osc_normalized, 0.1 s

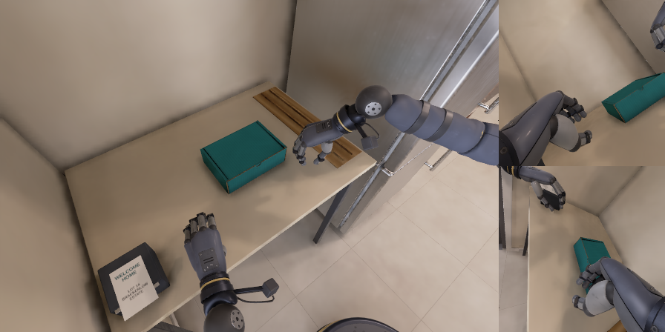R 633 -111 936, -1 0 -100, 65 76 0, 20, tips 15 29 124, 21 64 126, 4 64 126, -12 65 122, -27 67 110. L 638 213 909, 70 -28 -66, -65 13 -75, 26, tips 15 -27 124, 21 -68 126, 4 -67 125, -13 -68 122, -27 -70 109. Base. Camera 377 273 1474, 50 -34 -79, -58 -81 -2

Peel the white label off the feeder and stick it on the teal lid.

[0.000, 0.000, 0.000, 0.000, 0.000, 0.000, 0.58, 0.000, 0.000, 0.000, 0.000, 0.000, 0.000, 0.000, 0.000, 0.000, 0.000, 0.000, 0.000, 0.000, 0.000, 0.000, -0.081, 0.187, -0.014, 0.007, -0.054, 0.153, 0.45, 0.000, 0.000, 0.000, 0.000, 0.000, 0.000, 0.000, 0.000, 0.000, 0.000, 0.000, 0.000, 0.000, 0.000, 0.000, 0.000, 0.000, 0.000]
